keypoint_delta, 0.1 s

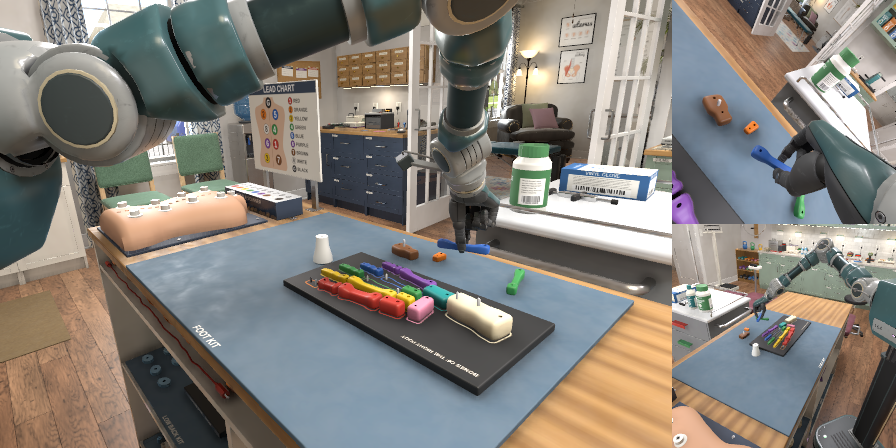R 236 281 746, 1 100 0, 54 -1 84, 1, tips 15 34 124, 16 57 125, 7 44 64, -10 41 57, -22 41 52. Base. Camera 362, -1 30 95, 100 4 0

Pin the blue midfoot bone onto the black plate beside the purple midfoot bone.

R474501487502500505499500496t501512497i502488496m500500499r499501499l500500500
